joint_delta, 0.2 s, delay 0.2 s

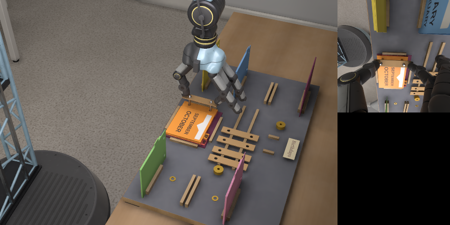R joints -13 69 -4 102 13 9 5, 645 93 83, 0 -2 -100, 99 -12 0, 75, tips 0 -50 175, 30 111 167, 0 49 177, -30 116 165. Torso joints 852. Camera 867 -978 1002, -21 71 -67, 96 28 -1

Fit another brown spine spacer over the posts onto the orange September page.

R502529503479500491500485t500502500i500500500m500498500r500502499
